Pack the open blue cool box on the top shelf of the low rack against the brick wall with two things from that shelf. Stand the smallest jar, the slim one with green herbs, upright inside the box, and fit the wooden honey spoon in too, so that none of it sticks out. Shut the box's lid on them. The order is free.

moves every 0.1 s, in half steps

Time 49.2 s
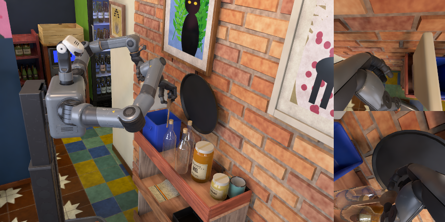C526 R515648596524590464578503563014t516524608i526566609m506544568r487541561e476631511 L472643673500582442455448427045t517484623i526423624m506422624r485422621e378614709

R484480583495492485500
R486486580495494488500
R490492573495496488500
R495496569495496488500e502478559
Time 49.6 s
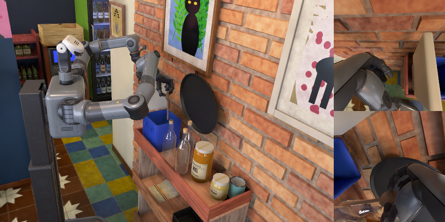C526 R513645613534586462576499566014t516524608i526566609m506544568r487541561e478625527 L472643673500581442454448427045t517484623i526423624m506422624r485422621e378614709

R498502559495500488500e497470556
R500508551494502490500e496476551
R501518538495506493500
R501528526494508494500
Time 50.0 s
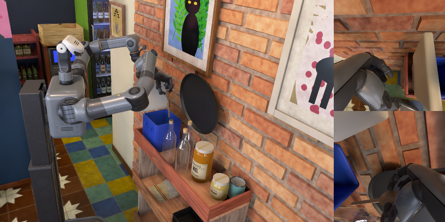C526 R513648623538582457577497563014t516524608i526566609m506544568r487541561e478620538 L472642673500581442454448427045t517484623i526423624m506422624r485422621e378614709

R504530514
R502528504498502499500
R501518498
hold
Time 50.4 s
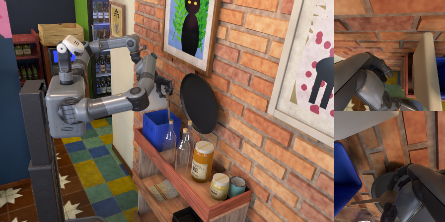C526 R514653624538580455579497562014t516524608i526566609m506544568r487541561e478622541 L472643673500581442454448427045t517484623i526423624m506422624r485422621e378614709

hold
hold
R499500502505498503500
R498500503512496507500
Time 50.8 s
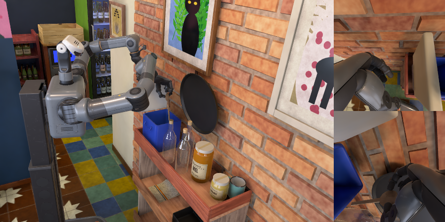C526 R514653625538582457578497563014t516524608i526566609m506544568r487541561e478622541 L472643673500581442454448427045t517484623i526423624m506422624r485422621e378614709

R498500503516496512500
R495502504520494517500
R496500507524492519500
R496502507526492520500
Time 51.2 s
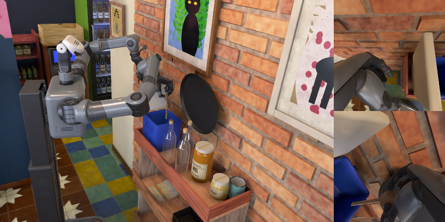C526 R513654626530591471576496565014t516524608i526566609m506544568r487541561e479626536 L472642673500581442454448427045t517484623i526423624m506422624r485422621e378614709

R496504507523494516500
R497506505520496514500
R498516503513496510500
R499532502
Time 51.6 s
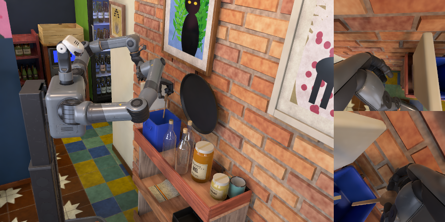C526 R512656628521597485574494568014t516524608i526566609m506544568r487541561e480631531 L472642673500581442454448427045t517484623i526423624m506422624r485422621e378614709

R499550502502500501500
R500568500e503538495
R500582500
R500590500
